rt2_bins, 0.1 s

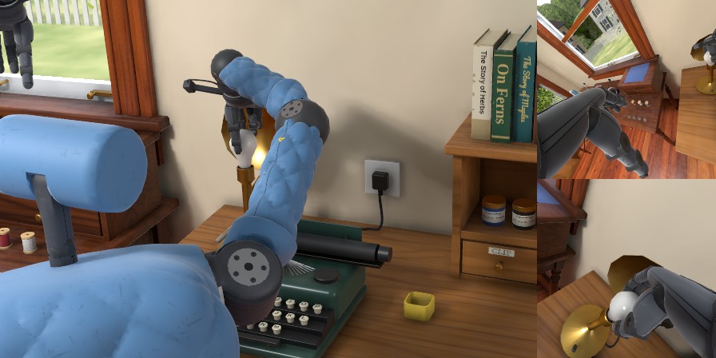R 727 -450 258, 0 1 -100, 83 -56 0, 52, tips 16 14 124, 27 81 125, 6 82 125, -13 40 60. L 499 -12 534, 0 0 -100, -100 0 0, 96, tips 17 13 122, 29 -106 123, 6 -107 125, -18 -107 121. Camera -1012 70 911, 88 -29 -38, -34 -94 -6

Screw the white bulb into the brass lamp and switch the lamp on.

0 128 128 128 129 128 106 157 128 128 128 128 128 128 128 128 128 128 128 128 128 128 128 128 128 128 0 128 128 128 128 128 128 128 128 128 128 128 128
